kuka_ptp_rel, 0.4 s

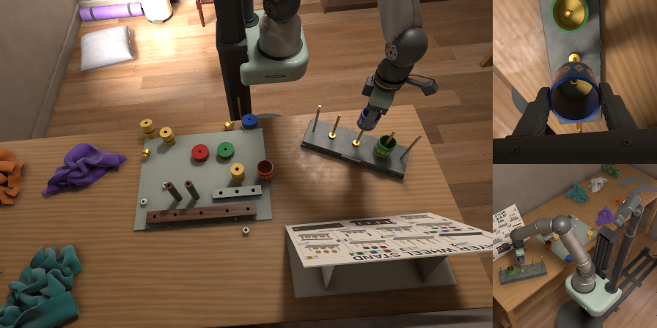R joints 47 19 -18 115 8 47 -42, 243 -392 188, 0 0 -100, -46 -89 0, 51. Torso joints 511. Base. Camera -83 -857 833, -3 47 -88, 100 -6 -6

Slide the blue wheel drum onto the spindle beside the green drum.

PTP_REL {A1 1.21, A2 4.47, A3 1.19, A4 2.04, A5 2.25, A6 -6.32, A7 -1.93}
GRIP(38.9)
